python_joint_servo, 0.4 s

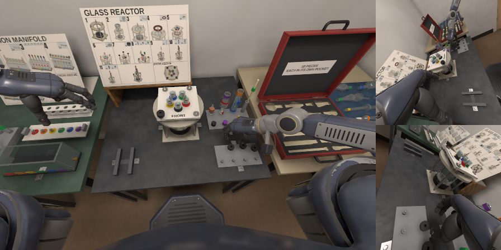R joints 79 94 -122 116 98 -25 -29, 367 -223 59, 0 0 -100, 60 80 0, 37, tips 14 20 124, 23 73 126, 6 73 125, -10 40 66, -21 39 59. L joints 80 78 -53 104 112 -100 -34, 369 295 294, 0 0 -100, -44 90 0, 96, tips 15 11 123, 24 -105 124, 6 -105 125, -10 -40 66, -22 -39 59. Torso joints 540. Base. Camera 102 -5 612, 53 -5 -84, -8 -100 0
right.servo_j([1.376, 1.633, -2.136, 2.031, 1.706, -0.428, -0.509])
right.gripper.move(0.037)
right.move_thumb(0.014, 0.020, 0.124)
right.move_index(0.023, 0.073, 0.126)
right.move_middle(0.006, 0.073, 0.125)
right.move_ring(-0.010, 0.040, 0.066)
right.move_little(-0.021, 0.039, 0.059)
left.servo_j([1.390, 1.367, -0.917, 1.817, 1.953, -1.737, -0.593])
left.gripper.move(0.096)
left.move_thumb(0.015, 0.011, 0.123)
left.move_index(0.024, -0.105, 0.124)
left.move_middle(0.006, -0.105, 0.125)
left.move_ring(-0.010, -0.040, 0.066)
left.move_little(-0.022, -0.039, 0.059)
torso.move(0.540)
base.move(0.000, 0.000, 0.000)

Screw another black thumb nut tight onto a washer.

right.servo_j([1.405, 1.504, -2.147, 1.946, 1.771, -0.512, -0.772])
right.move_thumb(0.015, 0.020, 0.124)
left.servo_j([1.391, 1.366, -0.918, 1.818, 1.951, -1.736, -0.593])
left.move_index(0.024, -0.105, 0.125)
left.move_ring(-0.010, -0.040, 0.065)
left.move_little(-0.021, -0.039, 0.059)
base.move(0.000, 0.000, 0.001)
